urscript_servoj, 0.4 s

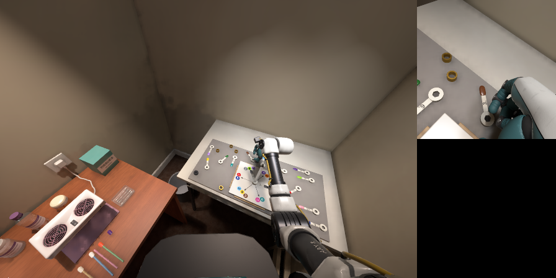R joints 24 12 82 21 -75 16, 557 -277 865, -9 32 -94, 97 -19 -16, 21, tips 16 21 107, 17 72 108, 6 44 74, -10 40 66, -21 39 60. Torso joints 411. Base. Camera 77 -6 1516, 70 -1 -72, -2 -100 0
servoj([0.4216, 0.2167, 1.4231, 0.3627, -1.3072, 0.2850])
rq_move(198)
set_thumb([0.016, 0.021, 0.107])
set_index([0.017, 0.072, 0.108])
set_middle([0.006, 0.044, 0.074])
set_ring([-0.010, 0.040, 0.066])
set_little([-0.021, 0.039, 0.060])
set_torso([0.411])
set_base([0.000, 0.000, 0.0000])

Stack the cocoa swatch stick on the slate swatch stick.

servoj([0.4498, 0.1052, 1.3553, 0.0318, -1.2409, 0.6065])
set_thumb([0.017, 0.021, 0.107])
set_middle([0.006, 0.044, 0.073])
set_little([-0.021, 0.039, 0.059])
set_base([0.000, 0.000, -0.0005])
